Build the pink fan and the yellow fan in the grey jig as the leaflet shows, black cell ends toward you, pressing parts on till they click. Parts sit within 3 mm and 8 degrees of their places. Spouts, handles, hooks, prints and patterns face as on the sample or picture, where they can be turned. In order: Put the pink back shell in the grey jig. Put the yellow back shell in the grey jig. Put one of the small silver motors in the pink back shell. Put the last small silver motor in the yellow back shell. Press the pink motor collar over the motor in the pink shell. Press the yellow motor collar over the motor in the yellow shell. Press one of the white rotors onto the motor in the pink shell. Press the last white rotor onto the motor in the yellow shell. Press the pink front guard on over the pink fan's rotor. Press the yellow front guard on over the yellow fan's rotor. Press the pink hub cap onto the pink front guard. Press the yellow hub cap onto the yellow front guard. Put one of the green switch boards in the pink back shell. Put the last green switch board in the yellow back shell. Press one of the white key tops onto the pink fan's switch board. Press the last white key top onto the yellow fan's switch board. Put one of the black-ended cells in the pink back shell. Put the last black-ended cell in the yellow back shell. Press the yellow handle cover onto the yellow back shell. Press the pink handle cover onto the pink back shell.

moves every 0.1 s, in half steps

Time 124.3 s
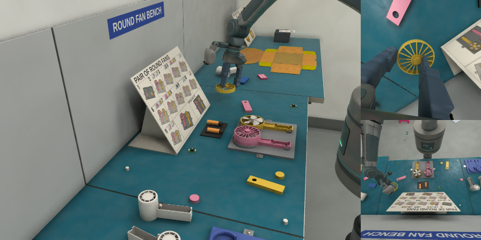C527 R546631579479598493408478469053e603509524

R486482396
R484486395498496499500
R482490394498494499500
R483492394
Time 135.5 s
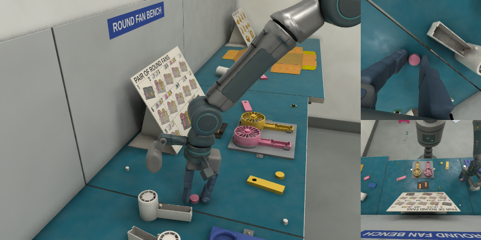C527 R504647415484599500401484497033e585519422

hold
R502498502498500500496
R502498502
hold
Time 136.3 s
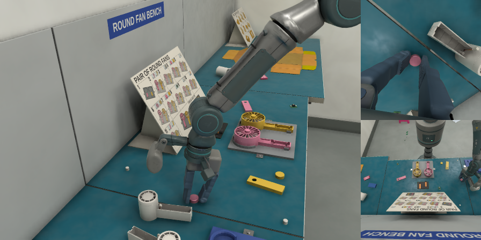C527 R504648415484599499401484497025e585519423

hold
hold
R502498502500500500490
hold
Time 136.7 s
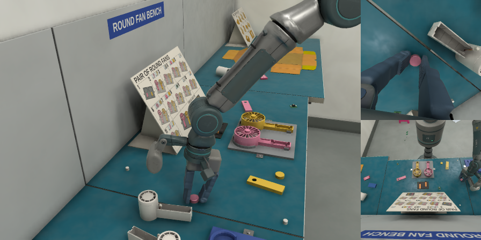C527 R504648415484599499401484497025e585519423

hold
R502496500
R502490500
R504482502
R512462512
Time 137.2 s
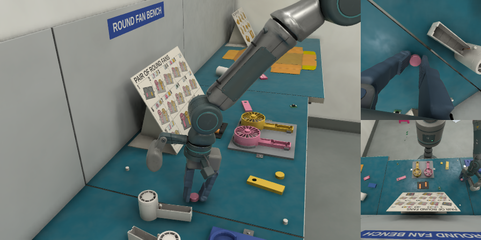C527 R504646415484599499401484497025e586518423

R521444527
R536438553
R551448574500498500500
R561462586
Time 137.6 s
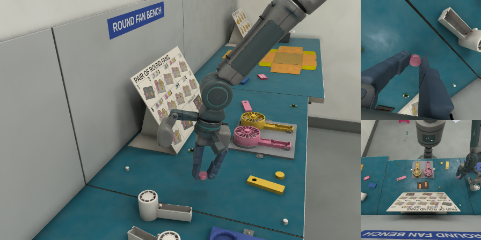C527 R512635427483599499402483496025e590505429

R564472591
R564478591
R564482591502498498500
R566486591
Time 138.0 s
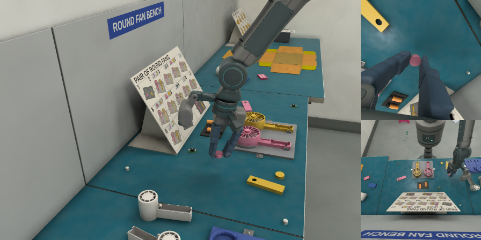C527 R525631446484599499402483495025e596494439

R565488594500498500500
R565490594
R565494592500498500500
R564496592
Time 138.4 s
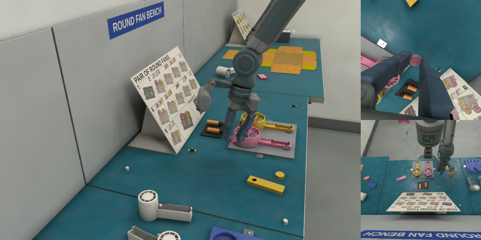C527 R538630465483599498402483494025e602488452

R564498593
R562500589
R558502582500498500500
R546504561
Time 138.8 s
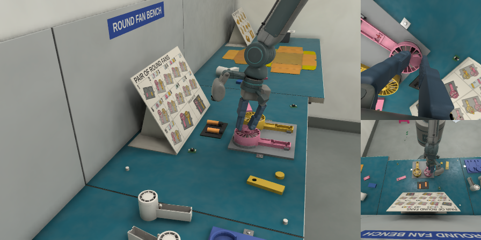C527 R550630484483598498402483493025e608486463

R529504538
R515502515502500498500
R506500504
hold
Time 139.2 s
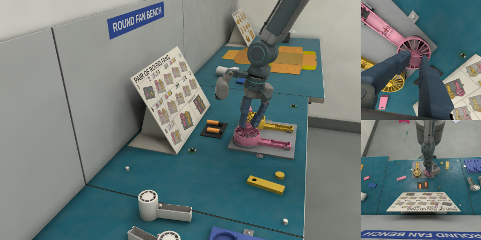C527 R553631487483599498402483492025e610486467

hold
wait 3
R502506496502500502500
R504514494
R504514494502500502500
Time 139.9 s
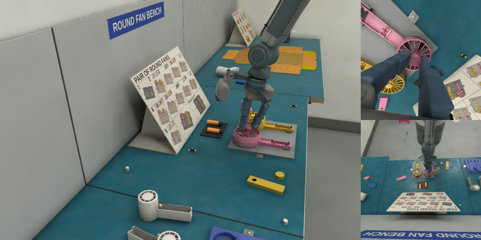C527 R553632487483599499402483492025e609486467

R500506498500500502500
R500504500
R502504500
R502506500
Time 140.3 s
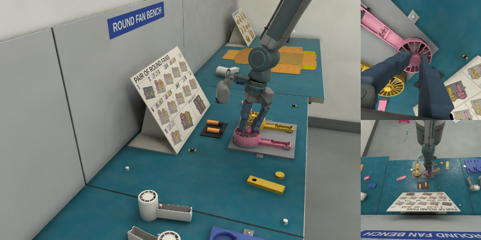C527 R553634486482598499402482493025e608488467

R502508498
R502512498
R500512498
R502512498
